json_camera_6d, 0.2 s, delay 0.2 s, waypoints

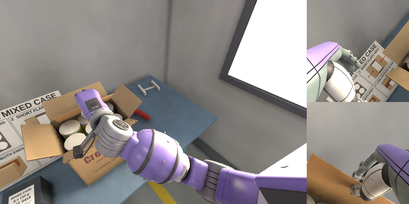R -233 13 490, -46 11 88, -39 -92 -9, 0, tips 15 38 124, 24 52 126, 6 53 126, -10 43 56. L -444 3 286, 0 74 67, 30 64 -71, 72, tips 15 -3 125, 24 -91 126, 6 -90 125, -10 -40 66. Base. Head -25 42. Camera 676, 0 -74 -67
{"right": {"position": [-0.233, 0.013, 0.490], "rotation": [-0.799, 0.388, -0.460, -0.391, -0.915, -0.093], "gripper": 0.000, "thumb": [0.015, 0.038, 0.124], "index": [0.024, 0.052, 0.126], "middle": [0.006, 0.053, 0.126], "ring": [-0.010, 0.043, 0.056]}, "left": {"position": [-0.444, 0.003, 0.286], "rotation": [0.954, -0.200, 0.225, 0.301, 0.637, -0.710], "gripper": 0.072, "thumb": [0.015, -0.003, 0.125], "index": [0.024, -0.091, 0.126], "middle": [0.006, -0.090, 0.125], "ring": [-0.010, -0.040, 0.066]}, "base": [0.000, 0.000, 0.000], "head": [-0.435, 0.731]}

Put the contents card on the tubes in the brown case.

{"right": {"position": [-0.233, 0.012, 0.490], "rotation": [-0.799, 0.388, -0.460, -0.391, -0.915, -0.093], "gripper": 0.006, "thumb": [0.015, 0.034, 0.124], "index": [0.024, 0.054, 0.126], "middle": [0.006, 0.056, 0.126], "ring": [-0.010, 0.042, 0.056]}, "left": {"position": [-0.443, 0.003, 0.287], "rotation": [0.958, -0.193, 0.213, 0.287, 0.636, -0.716], "gripper": 0.073, "thumb": [0.015, -0.003, 0.124], "index": [0.024, -0.090, 0.126], "middle": [0.006, -0.089, 0.125], "ring": [-0.010, -0.040, 0.066]}, "base": [0.000, 0.000, 0.000], "head": [-0.435, 0.731]}
